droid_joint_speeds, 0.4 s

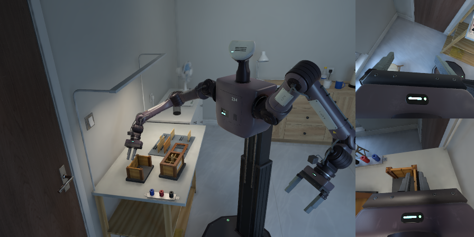R joints 26 64 -41 55 -45 32 -151, 537 -487 137, 56 49 -67, 67 -75 1, 22. L joints 154 32 91 122 75 20 -84, 269 510 377, 65 -21 -73, -38 -92 -8, 110. Torso joints 861. Base. Camera 1019 910 1055, -48 -78 -41, -84 54 -4

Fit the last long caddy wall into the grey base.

[-0.09, 0.16, 0.13, 0.25, -0.01, -0.04, 0.16, 0.80, 0.00, 0.00, 0.01, 0.00, 0.00, 0.00, 0.00, 0.00, 0.000, 0.000, 0.000, 0.000]
